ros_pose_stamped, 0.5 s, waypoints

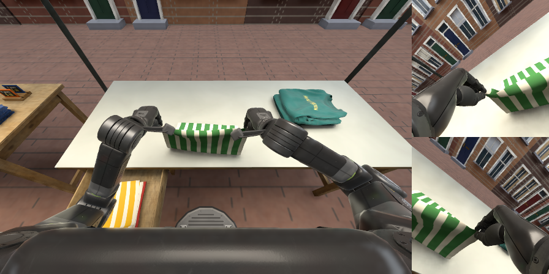R 408 -160 1037, 31 0 -95, 95 2 31, 0, tips 14 38 125, 20 52 126, 3 50 126, -13 47 121, -28 49 109. L 416 185 1037, 30 1 -95, -95 -4 -30, 0, tips 14 -45 124, 22 -54 127, 4 -45 123, -12 -47 122, -28 -49 109. Base. Head 0 54. Camera 66 0 1446, 58 0 -81, 0 -100 0
right_pose: {position: {x: 0.4075, y: -0.1602, z: 1.0366}, orientation: {x: 0.691, y: 0.706, z: 0.110, w: 0.109}}
right_gripper: {position: 0.0000}
right_thumb: {thumb_x: 0.0145, thumb_y: 0.0378, thumb_z: 0.1249}
right_index: {index_x: 0.0202, index_y: 0.0516, index_z: 0.1259}
right_middle: {middle_x: 0.0026, middle_y: 0.0501, middle_z: 0.1261}
right_ring: {ring_x: -0.0127, ring_y: 0.0467, ring_z: 0.1212}
right_little: {little_x: -0.0278, little_y: 0.0489, little_z: 0.1091}
left_pose: {position: {x: 0.4157, y: 0.1853, z: 1.0372}, orientation: {x: -0.715, y: 0.683, z: -0.107, w: 0.109}}
left_gripper: {position: 0.0000}
left_thumb: {thumb_x: 0.0144, thumb_y: -0.0447, thumb_z: 0.1241}
left_index: {index_x: 0.0223, index_y: -0.0543, index_z: 0.1268}
left_middle: {middle_x: 0.0039, middle_y: -0.0449, middle_z: 0.1229}
left_ring: {ring_x: -0.0125, ring_y: -0.0472, ring_z: 0.1219}
left_little: {little_x: -0.0277, little_y: -0.0488, little_z: 0.1095}
base: {forward: 0.0000, left: 0.0000, turn_left: 0.000}
head: {pan: 0.001, tilt: 0.942}

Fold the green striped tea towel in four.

right_pose: {position: {x: 0.4019, y: -0.1660, z: 1.0004}, orientation: {x: 0.717, y: 0.682, z: 0.098, w: 0.104}}
right_thumb: {thumb_x: 0.0187, thumb_y: 0.0717, thumb_z: 0.1082}
right_index: {index_x: 0.0193, index_y: 0.0322, index_z: 0.1169}
right_middle: {middle_x: 0.0047, middle_y: 0.0399, middle_z: 0.1204}
right_ring: {ring_x: -0.0126, ring_y: 0.0475, ring_z: 0.1221}
right_little: {little_x: -0.0278, little_y: 0.0488, little_z: 0.1091}
left_pose: {position: {x: 0.4279, y: 0.1807, z: 1.0012}, orientation: {x: -0.702, y: 0.697, z: -0.102, w: 0.101}}
left_gripper: {position: 0.0004}
left_thumb: {thumb_x: 0.0189, thumb_y: -0.0750, thumb_z: 0.1081}
left_index: {index_x: 0.0192, index_y: -0.0330, index_z: 0.1178}
left_middle: {middle_x: 0.0045, middle_y: -0.0419, middle_z: 0.1213}
left_ring: {ring_x: -0.0125, ring_y: -0.0474, ring_z: 0.1218}
left_little: {little_x: -0.0278, little_y: -0.0487, little_z: 0.1094}
head: {pan: -0.001, tilt: 0.941}
